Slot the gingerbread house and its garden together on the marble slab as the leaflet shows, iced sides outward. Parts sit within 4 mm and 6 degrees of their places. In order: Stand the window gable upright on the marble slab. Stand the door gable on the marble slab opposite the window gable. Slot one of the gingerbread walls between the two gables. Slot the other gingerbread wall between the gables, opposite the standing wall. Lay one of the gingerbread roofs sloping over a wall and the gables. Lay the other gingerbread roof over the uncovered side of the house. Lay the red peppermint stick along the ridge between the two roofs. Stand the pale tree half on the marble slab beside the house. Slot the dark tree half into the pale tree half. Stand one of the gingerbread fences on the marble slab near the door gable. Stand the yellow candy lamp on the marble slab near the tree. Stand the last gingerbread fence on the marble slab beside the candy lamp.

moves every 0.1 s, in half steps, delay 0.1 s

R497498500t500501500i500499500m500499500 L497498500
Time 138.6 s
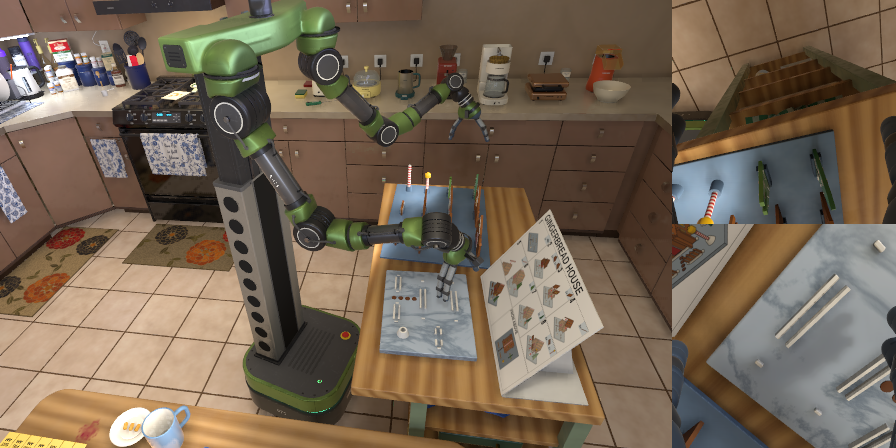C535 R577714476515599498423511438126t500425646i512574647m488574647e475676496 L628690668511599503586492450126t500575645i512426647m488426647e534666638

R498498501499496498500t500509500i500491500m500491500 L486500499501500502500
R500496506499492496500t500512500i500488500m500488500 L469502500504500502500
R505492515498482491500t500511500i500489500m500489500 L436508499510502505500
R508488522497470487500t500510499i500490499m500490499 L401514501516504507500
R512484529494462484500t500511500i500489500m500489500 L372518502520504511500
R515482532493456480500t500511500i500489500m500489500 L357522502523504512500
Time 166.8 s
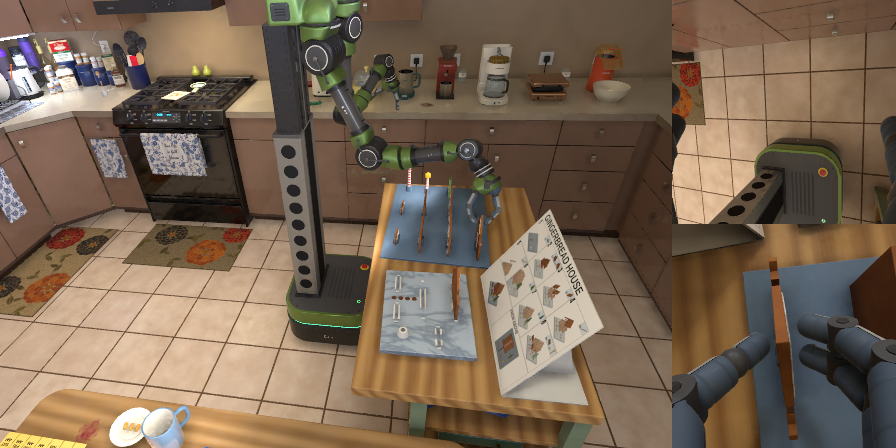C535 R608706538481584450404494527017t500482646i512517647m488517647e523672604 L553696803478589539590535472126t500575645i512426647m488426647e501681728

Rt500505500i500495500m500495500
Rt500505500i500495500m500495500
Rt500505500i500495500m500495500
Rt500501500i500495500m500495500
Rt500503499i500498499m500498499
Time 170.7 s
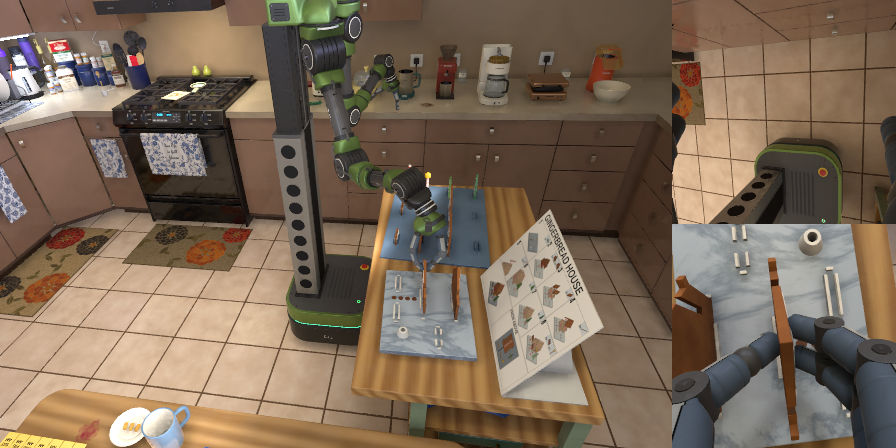C535 R552700478485584449402494519002t500490645i512510646m488510647e504672584 L553696803478589539590535473126t500575645i512426647m488426647e501681728

hold
hold
hold
R498496504
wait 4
R502502499501500502500
R503504497501502504500
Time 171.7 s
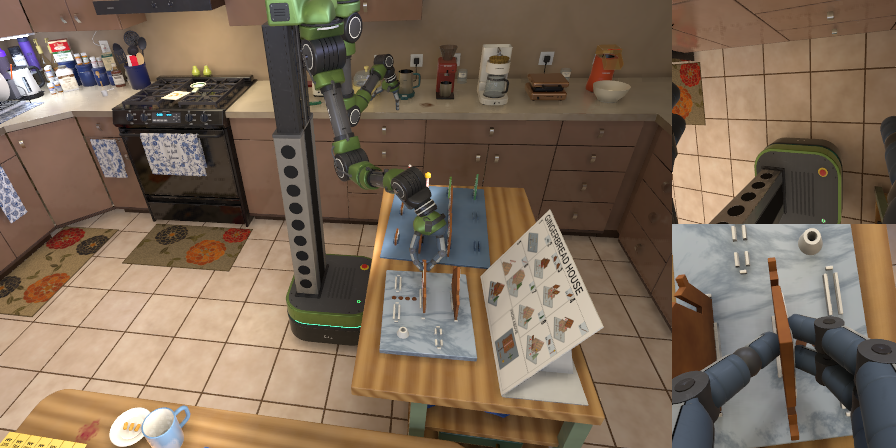C535 R552699478485584449402494519002t500490645i512510646m488510647e503672584 L553696803478589539590535473126t500575645i512426647m488426647e501681728

R503508497
R502510499
R500512500
R498514501
R498514501t500509496i500491496m500491496
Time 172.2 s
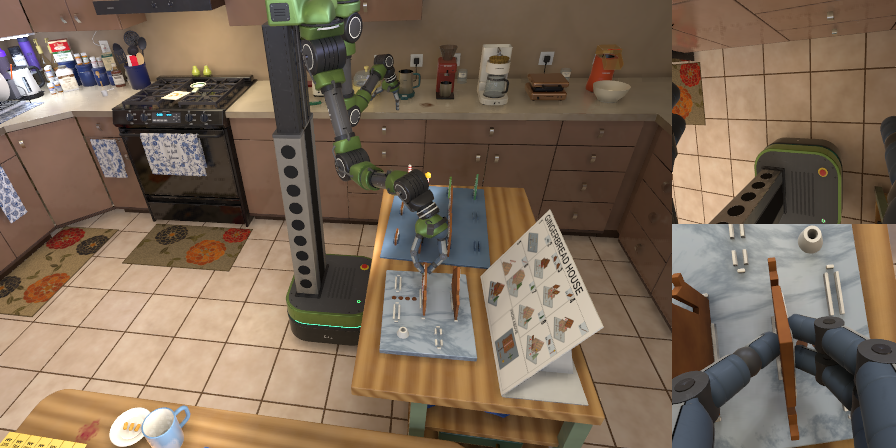C535 R552702478483584449402492520002t500490645i512510646m488510647e504672584 L553696803478589539590535472126t500575645i512426647m488426647e501681728

R497514503
hold
hold
R498500501
hold
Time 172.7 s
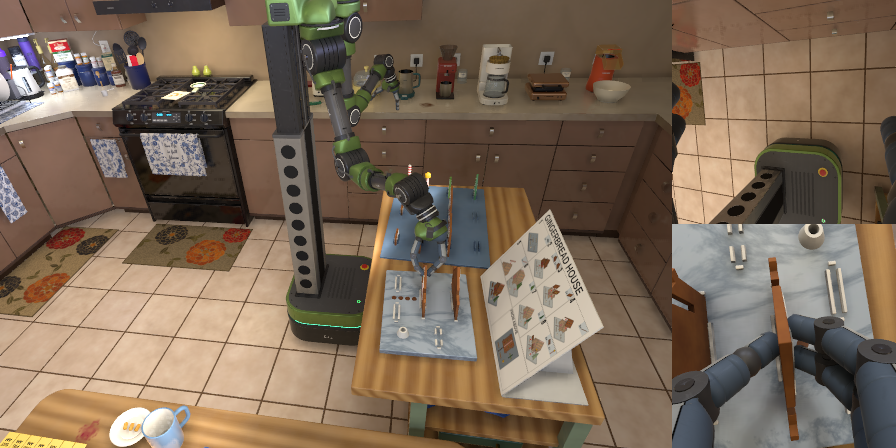C535 R552704478483584449402492520002t500490645i512509646m488509646e504672584 L553696803478589539590535473126t500575645i512426647m488426647e501681728

hold
Rt500505498i500496498m500496498
Rt500500501i500499500m500499500
Rt500498500i500502500m500502500
Rt500497500i500503500m500503500
Rt500496499i500504500m500504500
Rt500492500i500508500m500508500
hold
